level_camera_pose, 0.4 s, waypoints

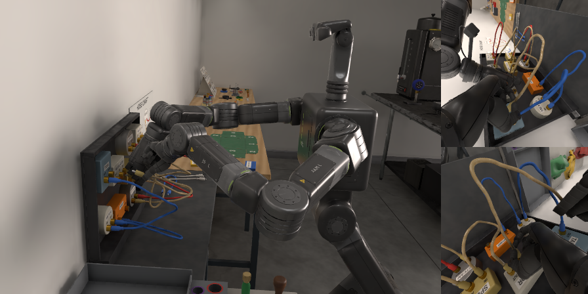R -245 467 1163, -52 71 46, -3 53 -85, 0, tips 18 37 106, 20 55 108, 6 45 62, -10 43 55, -22 42 51. L -198 418 1032, -72 70 -5, 2 -5 -100, 0, tips 18 -37 106, 19 -56 108, 6 -45 63, -10 -43 56, -22 -42 51. Base. Camera 1513, 1 29 96, 100 -4 0
R439617541448571546497553415000t500500500i500500500m500500500r500500500l500500500 L451604508428570495502495400000t500500500i500500500m500500500r500500500l500500500 B500500500

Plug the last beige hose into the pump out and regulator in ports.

R437617541t501507497i500493496 Lt501493497i501506497m500501500
